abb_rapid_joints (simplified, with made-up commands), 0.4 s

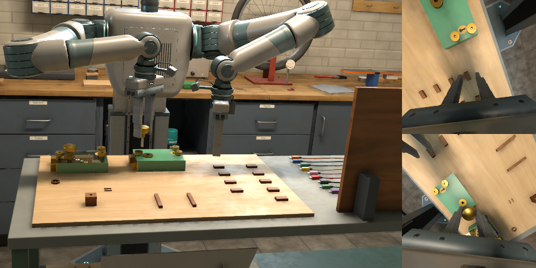R joints 87 26 -81 124 -88 98 53, 460 -64 1011, 1 -1 -100, 71 -71 1, 39. L joints 114 36 -126 131 -89 62 -16, 452 175 949, 0 -1 -100, -96 26 0, 40. Torso joints 724. Base. Camera 2021 -291 1481, -93 24 -28, 23 97 7
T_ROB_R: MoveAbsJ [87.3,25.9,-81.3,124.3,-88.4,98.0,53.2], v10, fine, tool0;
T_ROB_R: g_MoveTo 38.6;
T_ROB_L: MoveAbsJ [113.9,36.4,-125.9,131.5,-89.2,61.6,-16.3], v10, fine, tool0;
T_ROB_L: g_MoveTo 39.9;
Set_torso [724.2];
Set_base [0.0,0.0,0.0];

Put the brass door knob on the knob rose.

T_ROB_R: MoveAbsJ [86.2,23.8,-83.3,126.8,-89.9,96.4,57.7], v100, fine, tool0;
T_ROB_R: g_MoveTo 28.9;
Set_base [0.1,-0.1,0.0];
